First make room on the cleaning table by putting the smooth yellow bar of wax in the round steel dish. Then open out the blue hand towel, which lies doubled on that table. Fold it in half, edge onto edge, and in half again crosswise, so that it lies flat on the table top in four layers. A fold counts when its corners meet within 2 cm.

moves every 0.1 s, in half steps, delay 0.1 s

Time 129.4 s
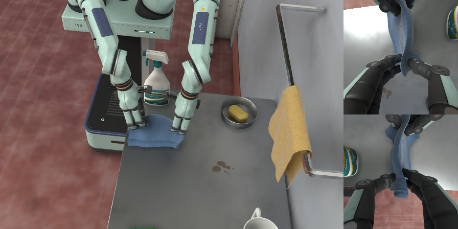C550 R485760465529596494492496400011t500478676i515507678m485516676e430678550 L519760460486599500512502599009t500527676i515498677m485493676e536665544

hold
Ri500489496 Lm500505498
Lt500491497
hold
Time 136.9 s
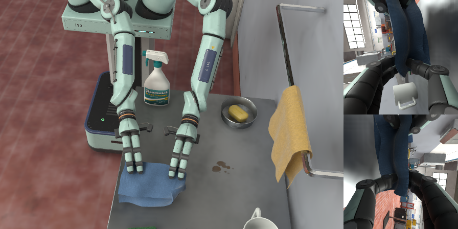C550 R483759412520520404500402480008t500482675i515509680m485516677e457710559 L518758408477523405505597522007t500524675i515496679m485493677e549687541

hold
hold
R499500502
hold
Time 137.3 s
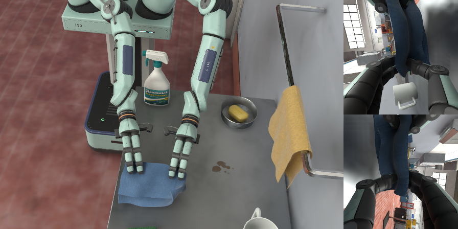C550 R483759411520519404500402480008t500482675i515509680m485516677e457711559 L518758408477523405505597522007t500524675i515496679m485493677e549687541

hold
hold
hold
hold
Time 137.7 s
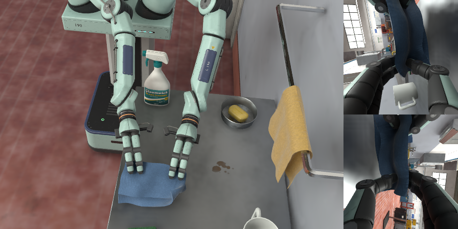C550 R483759412520519404500402480008t500482675i515509680m485516677e457710559 L518758408477523405505597522007t500524675i515496679m485493677e549687541

hold
hold
hold
hold
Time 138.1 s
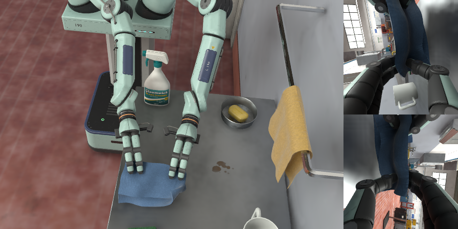C550 R483759412520519404500402480008t500482675i515509680m485516677e457710559 L518758408477523405505597522007t500524675i515496679m485493677e549687541

R498512495497500501500 L501504498490500502500
R497526492494500499500 L500508496480500502500
R497536497 L501516494472500503500
R499528506 L499516497471500503500
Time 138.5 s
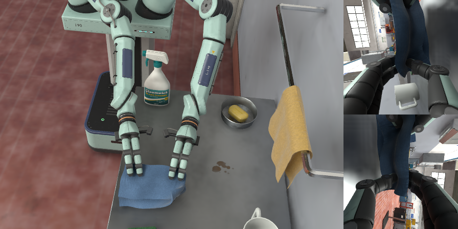C550 R483763410520517404499402482008t500482675i515509680m485516677e456717559 L518760407477512403504599511007t500524675i515496679m485493677e551694540

R498518519502500501500 L500518511478500501500
R499516528506500501500 L501518524
R502512531509500499500 L503516529500500500500
R502512531509500499500 L504516532506500501500
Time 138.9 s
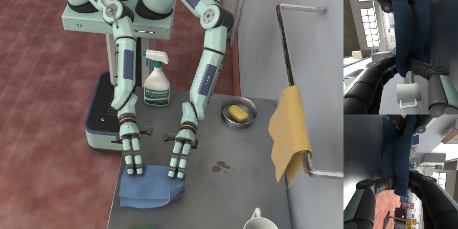C550 R483767415520520404499402479008t500482675i515509680m485516677e459713561 L518763411477503403503600502007t500524675i515496679m485493677e553701540

R502510531511500500500 L501514533511500500500
R499510532511500500500 L501514533513500499500
R501508533512498498500 L501510533517500496500
R499510532513498499500 L503512534520500498500
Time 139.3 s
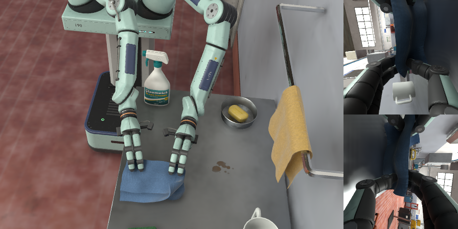C550 R484769422521527406498404472009t500482675i515509680m485516677e462705563 L518767417477512403504599511007t500524675i515496679m485493677e556695542

R500508530513500499500 L501512533522500499500
R502508531515500500500 L502514531525500498500
R502510531516500498500m500496499 L502514531528500497500
R501508529519500497500i500486494 L502514531529500497500
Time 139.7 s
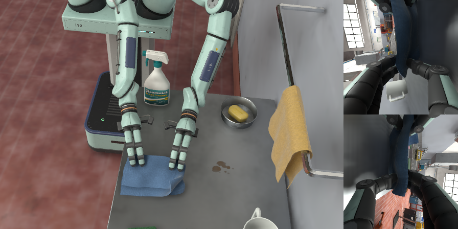C550 R484771428521536409498407463009t500481675i515509680m485516676e462696564 L518770424477528407505596528007t500525675i515497678m485493677e555684545

R501510529520500498500 L501514529530500496500
R501510529520500498500 L502516527532500496500
R501512529520500498500m500496499 L503516528532500496500
R502512527522500499500 L502514525531500498500
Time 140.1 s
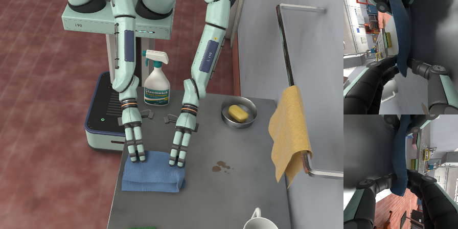C550 R484774435521548415496413450009t500480676i515508680m485515676e458687563 L519774430478548415507588548007t500526676i515497678m485494676e552675546

R503510523522500499500 L504514521529500497500
R500508520520500498500i500486494m500496499 L502512516525500498500
R499506513 L500508511516500498500
R500502504504498500500 L500502504
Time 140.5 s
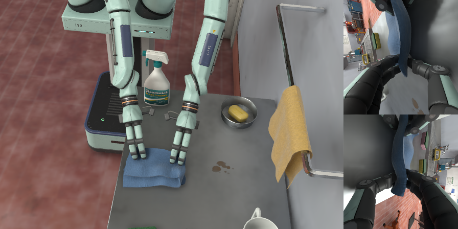C550 R485776439522558421495420440009t500480676i515508680m485514676e453681561 L519777434479562424508578562008t500527676i515498678m485495676e549670547

Rt500510496
hold
hold
hold
hold
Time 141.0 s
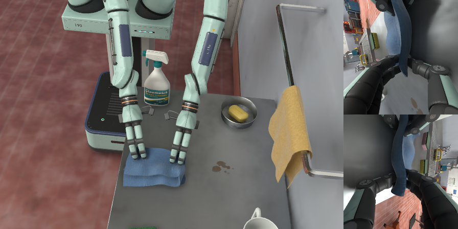C550 R485776439522558422496420440009t500480676i515507680m485514676e452681561 L519777434479562425508578562008t500527676i515498678m485495676e549670547

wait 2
Rt500508497i500490495m500499500 Lt500493498i500504498m500501500
Rt500500499i500504498m500507501 L500498500t500498499i500490500m500489502
Rt500490500i500519499m500515502 Lt500505500i500475501m500477502
R499498502t500487500i500524498m500517501 Lt500507500i500478500m500475501
Rt500486501i500523499m500514501 Lt500508501i500476500m500481501
R500498500t500494500i500512499m500507500 Li500487500
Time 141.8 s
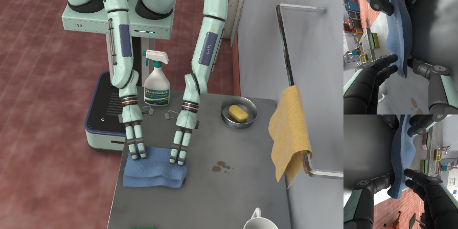C550 R485776439522558422496421439035t500469676i515525678m485528678e452681561 L519777434479562425508578562034t500531676i515477678m485473678e549670547

Ri500504500 Lt500502500i500493500m500497500
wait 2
L500500500
R500498500 L500498500t500502501
hold
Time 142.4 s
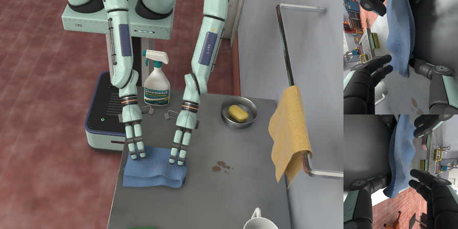C550 R485776439522558422496421439044t500466676i515533678m485533678e452681561 L519776434479562425508578562043t500533676i515468678m485468678e549670547

R500496500
L500498500
R490498502 L508498501
R475500509 L525498502
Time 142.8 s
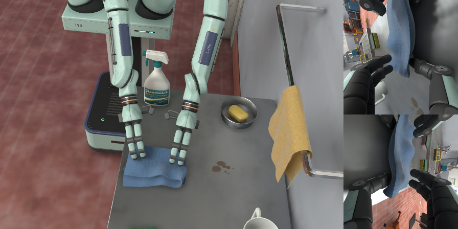C550 R485776439522558422496421439045t500466676i515533678m485533678e452680561 L519776434479562425508578562044t500534677i515468678m485468678e549670547

R460498511 L540498504
R456498512 L544498504
R455498513e480476496 L544498504t500499499
R453500513e478478495 L544500504
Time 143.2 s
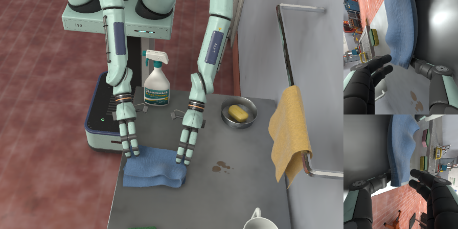C550 R477776441522558422496420440045t500466676i515533678m485533678e448675560 L527776435479562425508578562044t500535677i515468678m485468678e557672551

R456498512e479478498 L543500506t500499500
R456498512 L543500506
R467498510 L533498503
R482500506
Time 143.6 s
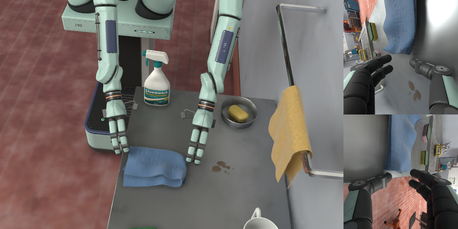C550 R468775444522558422496420440045t500466676i515533678m485533678e443671559 L536776436479562425508578562043t500534677i515468678m485468678e565675555

L504500502
hold
hold
L500498500
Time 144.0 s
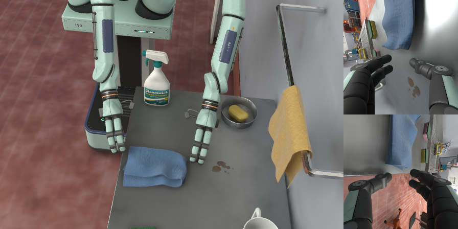C550 R467775444522558422496421439045t500466676i515533678m485533678e443670559 L537776436479562425508578562043t500534677i515468678m485468678e565675555

hold
hold
R502500501
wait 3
R493502491504492495500 L500500496500506504500
